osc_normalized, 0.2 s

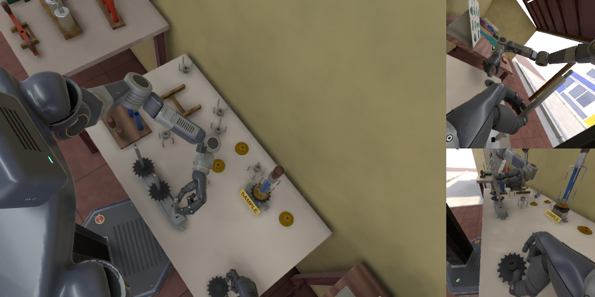R 367 -309 788, -51 20 -84, 35 94 0, 25, tips 17 19 106, 17 75 107, 6 44 74, -10 40 66, -21 39 60. L 290 -23 914, -94 -30 -18, -30 95 -1, 5, tips 15 -36 124, 24 -56 125, 6 -56 125, -10 -43 56, -21 -39 55. Base. Camera 255 -244 1946, 22 33 -92, 94 -33 10

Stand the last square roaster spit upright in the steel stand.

[0.000, 0.000, 0.000, 0.000, 0.000, 0.000, 0.46, 0.000, 0.000, 0.000, 0.000, 0.000, 0.000, 0.000, 0.000, 0.000, 0.000, 0.000, 0.000, 0.000, 0.000, 0.000, -0.004, 0.001, -0.028, -0.040, -0.025, 0.022, 1.00, 0.000, 0.000, 0.000, 0.000, 0.000, 0.000, 0.000, 0.000, 0.000, 0.000, 0.000, 0.000, 0.000, 0.000, 0.000, 0.000, 0.000, 0.000]
